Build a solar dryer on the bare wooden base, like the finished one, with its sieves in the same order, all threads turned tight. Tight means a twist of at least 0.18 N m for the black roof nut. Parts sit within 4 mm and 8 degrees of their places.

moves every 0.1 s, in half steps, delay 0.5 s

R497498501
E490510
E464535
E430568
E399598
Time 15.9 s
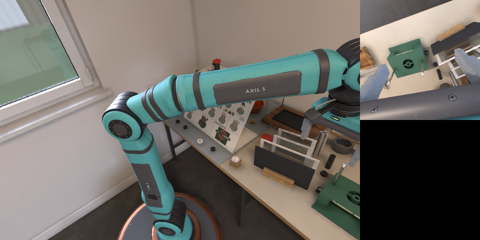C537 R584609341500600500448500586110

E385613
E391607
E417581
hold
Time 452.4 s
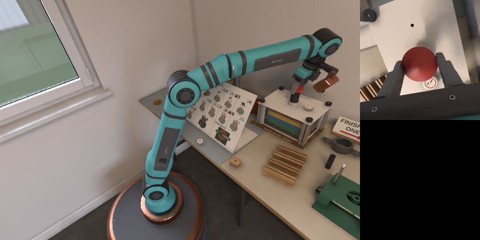C537 R619633452487597522586500552052

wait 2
R497484501
R497468501
R497448501
R493438500500500500540
R479432497500500500540
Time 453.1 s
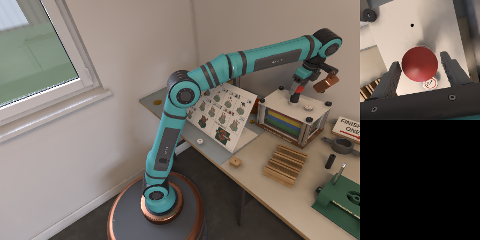C537 R619633452487597522586500552066

R457432493500500500531
R421436483
R390442478
R374452473
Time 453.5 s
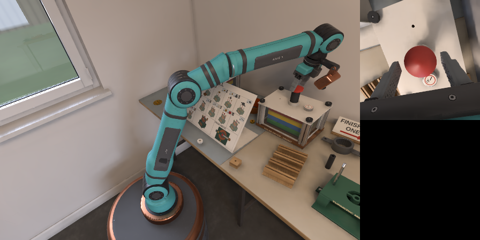C537 R619626452487597522586500552078

R380462475
R409474480
R440484487
R468490495
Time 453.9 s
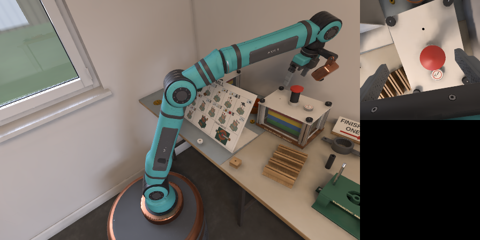C537 R608615449487597522586500551109

hold
hold
hold
hold
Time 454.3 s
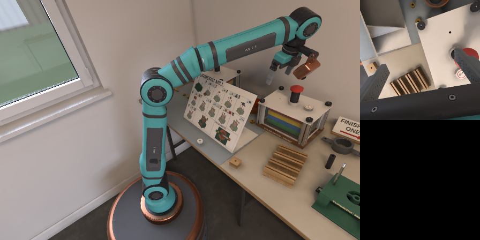C537 R590610445487597522586500551109

hold
hold
hold
hold
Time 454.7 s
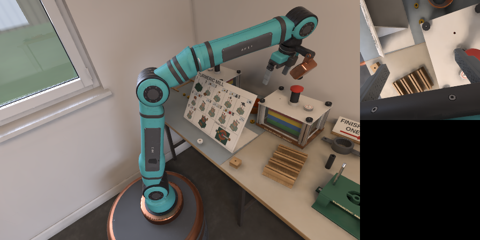C537 R589610445487597522586500551109

hold
hold
hold
hold
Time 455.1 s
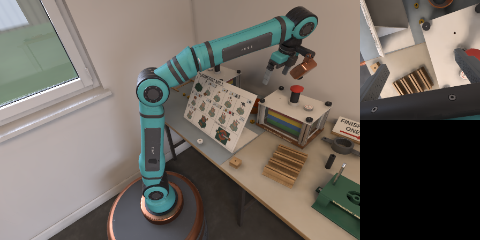C537 R589610445486597522586500552109

hold
hold
hold
hold
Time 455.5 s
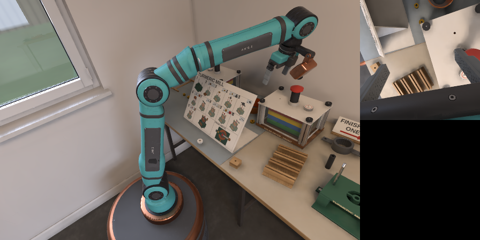C537 R589610445486597522586500552109

done
